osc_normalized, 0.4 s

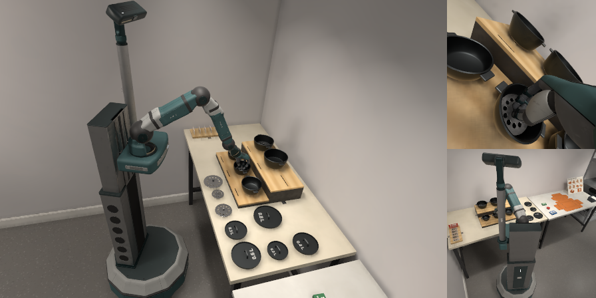R 583 263 65, 0 -1 -100, 90 44 0, 2, tips 15 37 124, 24 51 125, 6 56 125. Base. Camera 538 -1120 1151, -5 82 -57, 99 11 7

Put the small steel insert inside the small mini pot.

[0.001, 0.001, 0.007, 0.000, 0.000, 0.000, 0.86, 0.012, -0.080, 0.018, 0.004, 0.031, 0.004, 0.003, 0.065, 0.018, 0.000, 0.000, 0.000]
